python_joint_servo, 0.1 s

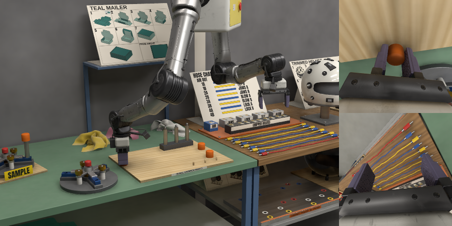R joints -3 -2 -139 106 3 -110 35, -253 0 222, -4 -4 -100, 96 26 -5, 94. L joints -1 36 -39 88 29 -65 -123, 304 297 31, 0 0 -100, -42 91 0, 30. Torso joints 604. Base. Camera -420 1914 672, 30 -92 -25, -95 -30 -2
right.servo_j([-0.061, -0.038, -2.432, 1.855, 0.053, -1.918, 0.618])
right.gripper.move(0.094)
left.servo_j([-0.023, 0.622, -0.683, 1.528, 0.504, -1.139, -2.146])
left.gripper.move(0.030)
torso.move(0.604)
base.move(0.000, 0.000, 0.000)

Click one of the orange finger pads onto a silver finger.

left.servo_j([-0.027, 0.635, -0.680, 1.559, 0.508, -1.159, -2.136])
left.gripper.move(0.000)
